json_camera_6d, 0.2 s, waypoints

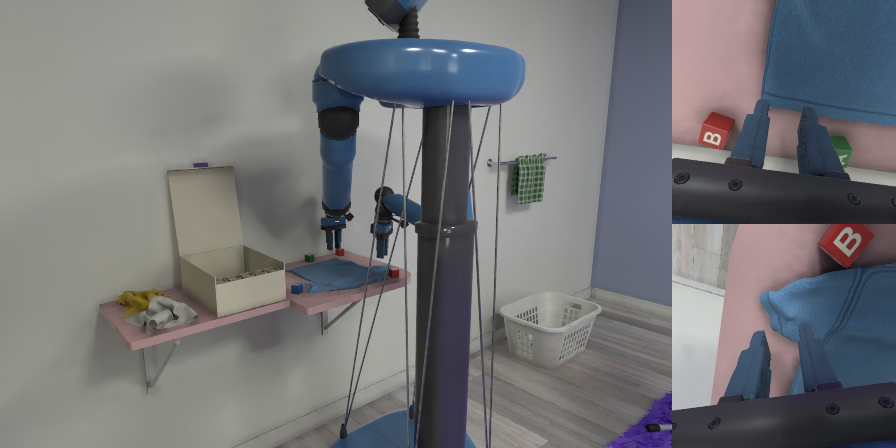R 176 113 1823, -1 97 25, -41 22 -88, 29. L -9 92 1949, 2 98 19, -79 13 -59, 29. Base. Camera 556, -1 -98 -21
{"right": {"position": [0.176, 0.113, 1.823], "rotation": [0.911, 0.115, -0.397, -0.413, 0.222, -0.883], "gripper": 0.029}, "left": {"position": [-0.009, 0.092, 1.949], "rotation": [0.607, 0.141, -0.782, -0.794, 0.131, -0.593], "gripper": 0.029}, "base": [0.000, 0.000, 0.000]}

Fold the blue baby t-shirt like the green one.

{"right": {"position": [0.175, 0.113, 1.822], "rotation": [0.910, 0.118, -0.397, -0.414, 0.225, -0.882], "gripper": 0.029}, "left": {"position": [-0.010, 0.091, 1.949], "rotation": [0.608, 0.144, -0.781, -0.794, 0.133, -0.593], "gripper": 0.029}, "base": [0.001, 0.000, 0.000]}
